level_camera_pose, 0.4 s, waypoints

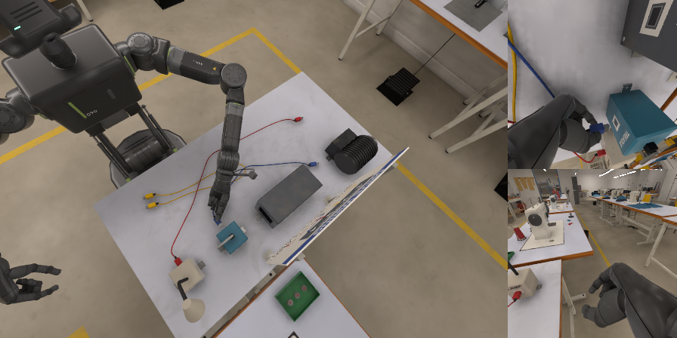R -479 735 -54, 61 79 8, 14 -1 -99, 12, tips 15 28 125, 15 66 126, 7 44 74, -10 40 66, -22 39 60. L -58 875 142, -22 3 -98, 3 -100 -4, 2, tips 15 -35 125, 17 -60 126, 6 -45 63, -10 -43 56, -22 -42 51. Base. Camera 928, 8 93 36, 100 -9 0
R380684237561579508514499401012t500500500i500500500m500500500r500500500l500500500 L486719285478503402503400496002t500500500i500500500m500500500r500500500l500500500 B500500500

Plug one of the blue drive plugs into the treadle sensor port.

Rm500500499 L486719285479503402503400496000t502485495i502516494
